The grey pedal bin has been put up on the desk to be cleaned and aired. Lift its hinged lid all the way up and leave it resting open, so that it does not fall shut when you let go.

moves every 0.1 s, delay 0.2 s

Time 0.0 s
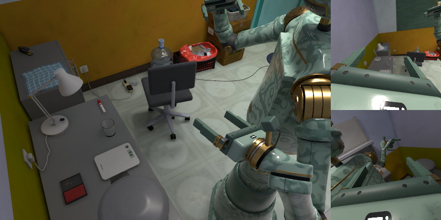C545 R546592457501507400402518500110e573654518 L523610356440507580576536554110e591670315

hold
L497505502501500499500
L491513505502500498500
L483522508502500496500
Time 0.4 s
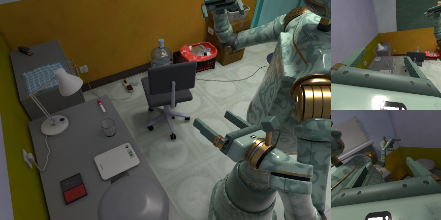C545 R546592457501507400402518500110e573654518 L523610356440507580576536554110e591670315

L477531511503501494500
L473539513504500494500
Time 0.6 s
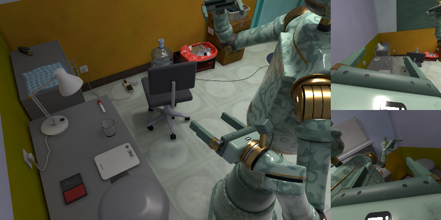C545 R546592457501507400402518500110e573654518 L519616358441507580577532555110e592672317

L471542514505498494500
L471543514505496494500
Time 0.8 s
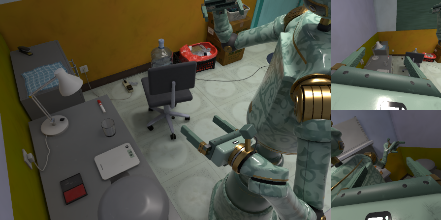C545 R546592457501507400402518500110e573654518 L515621360442507581579528555110e592673318

L471543514504495494500e502514523
L470544515504494494500e501514526
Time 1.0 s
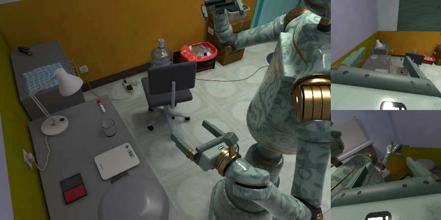C545 R546592457501507400402518500110e573654518 L507633364440506580579521558110e594678325

L470544515504492495500e502514528
L472543514503490495500e503513530
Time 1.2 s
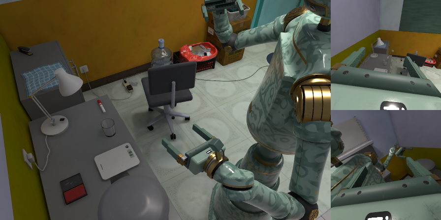C545 R546592457501507400402518500110e573654518 L500643367437507577577515562110e594681330

L474539512503488496500
L482527509502491497500e505505512
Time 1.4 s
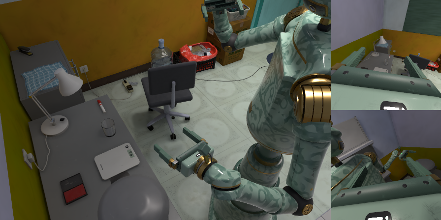C545 R546592457501507400402518500110e573654518 L495650369433506574574512566110e594682333

L492512504e507493480
R501499499 Le508483459
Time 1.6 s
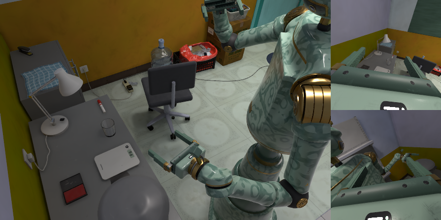C545 R546592457501507400402518500110e573654518 L490658372428507569569509572110e595685340

L501500498500499500500e507477454
Le504474455
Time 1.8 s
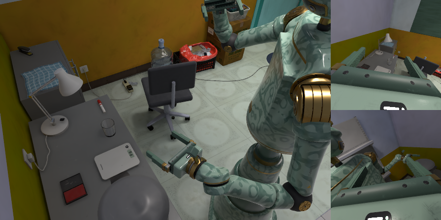C545 R546592457501507400402518500110e573654518 L489660373426507567568508573110e597681332

Le500472457
Le497469460
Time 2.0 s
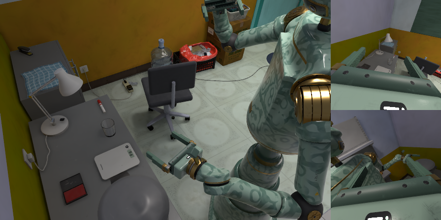C545 R546592457501507400402518500110e573654518 L489660372426507567567508574110e598676322

Le494466462
L501500499e491464466
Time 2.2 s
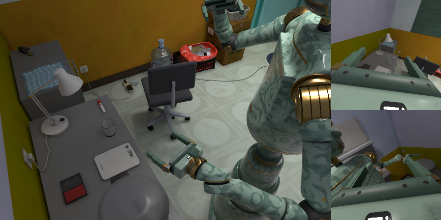C545 R546592457501507400402518500110e573654518 L489660373426507567567508574110e597669313

Le490466471
Le489470478
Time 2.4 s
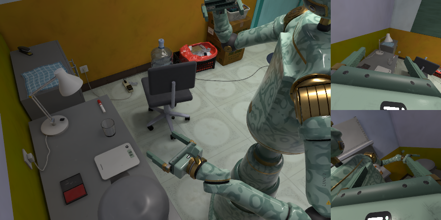C545 R546592457501507400402518500110e573654518 L489660372426507567567508574110e595661306

L496506503500498499460e483472482
L488518509501493498460e466467484
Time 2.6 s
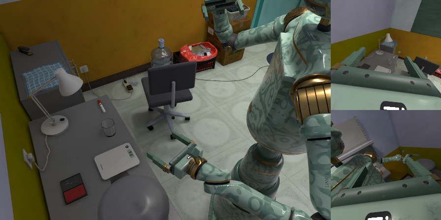C545 R546592457501507400402518500110e573654518 L489660372426507567567508574110e593655301

L481527511502488498460e454472491
L477532509501483497460e459494504
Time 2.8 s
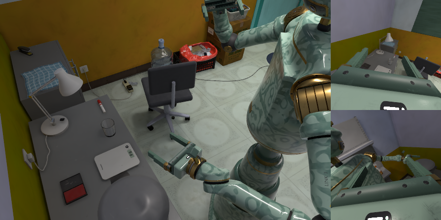C545 R546592457501507400402518500110e573654518 L487663375423508564564506576070e586648297

L478532509500481496460
L481530510499481496466
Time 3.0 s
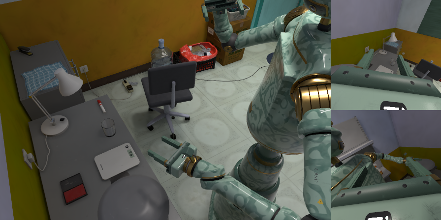C545 R546592457501507400402518500110e573654518 L483668376418508557557505582050e581645297

L483526511499482496500
L484524511499482495500
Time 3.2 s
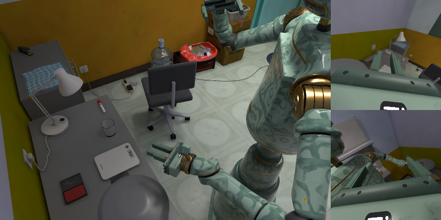C545 R546592457502507400402518500110e573654518 L478675377411511544545504589011e575649300

L485521511499482495500
L486519510499482494500
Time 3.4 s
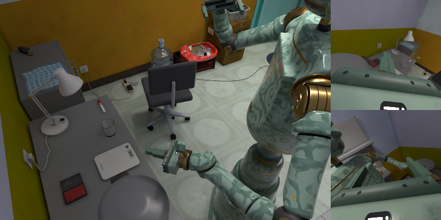C545 R546592457501507400402518500110e573654518 L473682380405515528529503596000e571660310

L487518509499482494500
L488517509500482494500
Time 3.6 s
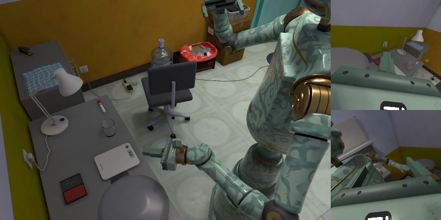C545 R546592457501507400402518500110e573654518 L470687382403519515516503599000e569668318

L489516508500482494500
L489514508500482493500
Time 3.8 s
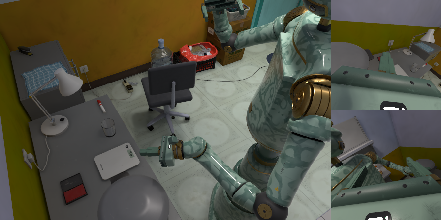C545 R546592457501507400402518500110e573654518 L468690383403522505506503600000e568671323

L490514508501482493500
L490514508502482493500
